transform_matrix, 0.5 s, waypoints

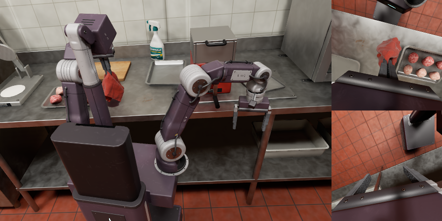R 223 -507 922, 0 0 -100, 0 100 0, 110. L 385 173 1081, 14 -1 -99, -18 98 -3, 3. Camera -592 -340 1610, 78 19 -60, 18 -98 -7
right matrix: -1.000 0.000 -0.001 0.223 0.000 1.000 0.001 -0.507 0.001 0.001 -1.000 0.922; gripper: 0.110
left matrix: -0.975 -0.176 0.135 0.385 -0.178 0.984 -0.007 0.173 -0.132 -0.031 -0.991 1.081; gripper: 0.003

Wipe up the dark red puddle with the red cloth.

right matrix: -1.000 0.000 -0.001 0.223 0.000 1.000 0.000 -0.508 0.001 0.000 -1.000 0.922
left matrix: -0.975 -0.177 0.133 0.400 -0.183 0.982 -0.034 0.099 -0.125 -0.058 -0.991 1.078; gripper: 0.005
